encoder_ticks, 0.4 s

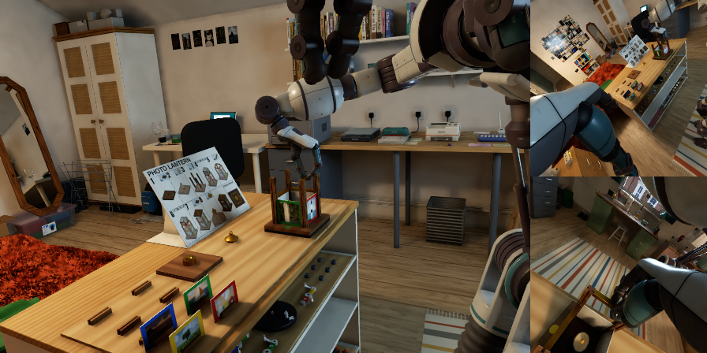R joints 36 79 -39 98 99 -112 -146, 395 -583 214, -3 1 -100, -96 29 3, 7, tips 21 44 153, 33 72 154, 8 70 155. L joints 90 127 -56 135 133 -72 -33, 247 454 572, 0 0 -100, -71 70 0, 119, tips 22 14 152, 30 -130 154, 6 -130 154. Torso joints 558. Base. Camera 294 758 568, 17 -95 -25, -98 -16 -8
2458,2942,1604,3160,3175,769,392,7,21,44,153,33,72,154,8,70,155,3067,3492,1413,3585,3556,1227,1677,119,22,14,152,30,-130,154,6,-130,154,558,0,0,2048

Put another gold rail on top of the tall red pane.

2444,2926,1595,3142,3154,788,378,0,24,62,147,32,64,152,8,62,151,3067,3492,1413,3586,3556,1227,1678,119,22,14,152,30,-130,154,6,-130,154,558,0,0,2048
